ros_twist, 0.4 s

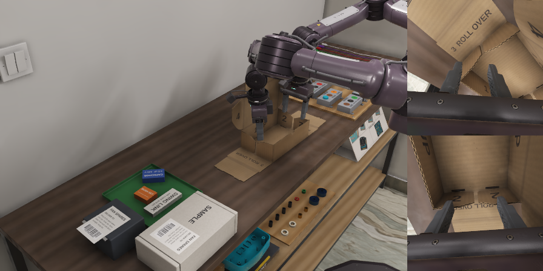R 497 -112 80, 1 0 -100, 100 -8 1, 68. L 503 122 103, -7 -9 -99, 58 -82 3, 40. Base. Camera -77 1151 823, 53 -66 -53, -79 -62 -1

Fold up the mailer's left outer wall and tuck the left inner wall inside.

right_twist: {linear: {x: 0.000, y: 0.000, z: 0.000}, angular: {x: 0.00, y: 0.00, z: 0.00}}
right_gripper: {position: 0.068}
left_twist: {linear: {x: 0.060, y: 0.207, z: -0.017}, angular: {x: 0.11, y: -0.19, z: -1.45}}
left_gripper: {position: 0.000}
cmd_vel: {linear: {x: 0.000, y: 0.000}, angular: {z: 0.000}}
